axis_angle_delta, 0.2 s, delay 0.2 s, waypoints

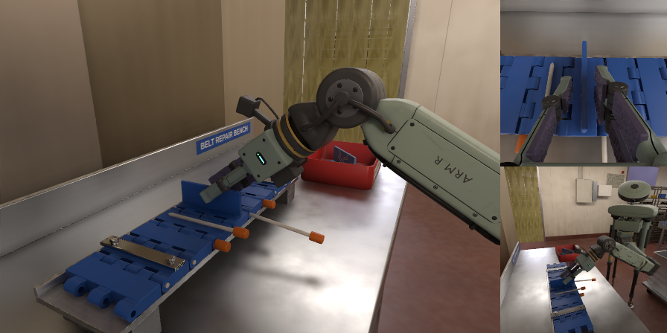R 906 -87 99, 62 -49 -62, -63 -78 0, 26. Base. Camera 954 409 302, -19 -93 -32, -98 20 -1

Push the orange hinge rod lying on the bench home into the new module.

position: -6.3 4.3 2.0; rotation: -0.14 0.00 -0.99 0.6; gripper: 2.5
base: 0.0 0.0 0.0
